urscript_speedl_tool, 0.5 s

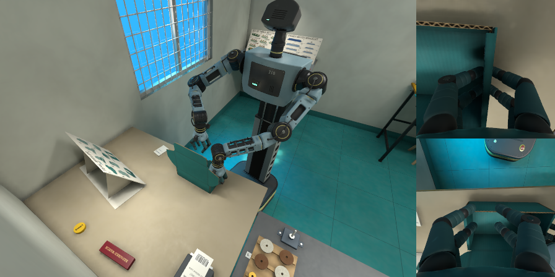R -44 788 801, -1 100 0, 84 1 -54, 31, tips 19 -24 131, 19 24 131, -19 24 130, -19 -24 131. L 49 875 632, 0 100 -1, 85 -1 -52, 4, tips 19 11 127, 19 -9 126, -19 -11 127, -19 9 126. Base. Camera 1711, 0 67 75, 100 0 0

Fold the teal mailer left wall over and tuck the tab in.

speedl(in_tool([0.000, 0.000, 0.000, 0.00, 0.00, 0.00]), a=5) # right
rq_move(184) # right
set_thumb([0.000, 0.000, 0.000]) # right
set_index([0.000, 0.000, 0.000]) # right
set_middle([0.000, 0.000, 0.000]) # right
set_ring([0.000, 0.000, 0.000]) # right
speedl(in_tool([-0.006, 0.001, -0.040, -0.01, 0.00, 0.01]), a=5) # left
rq_move(243) # left
set_thumb([-0.001, 0.020, 0.008]) # left
set_index([0.000, -0.029, 0.013]) # left
set_middle([0.000, -0.036, 0.016]) # left
set_ring([0.000, 0.038, 0.019]) # left
set_base([0.000, 0.000, 0.000])
